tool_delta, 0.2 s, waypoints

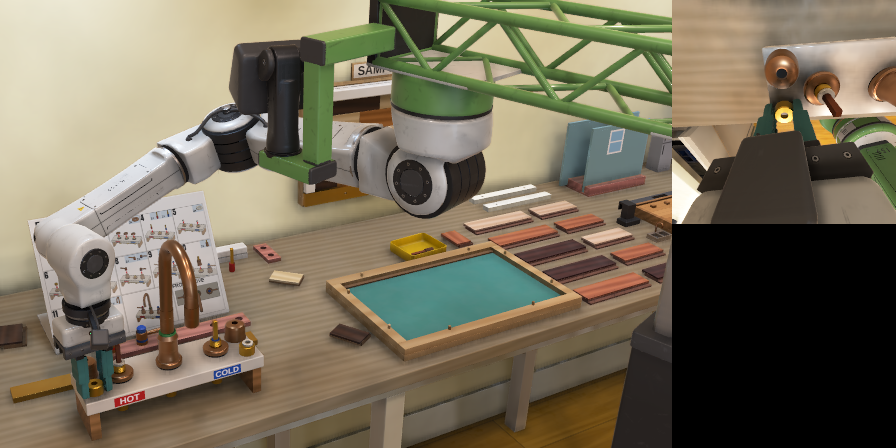R -351 786 1105, 0 100 0, 80 0 60, 26. Base. Camera 1670, 1 41 91, 100 -3 0

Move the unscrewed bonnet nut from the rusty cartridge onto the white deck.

R500500504500500500474 B500500500
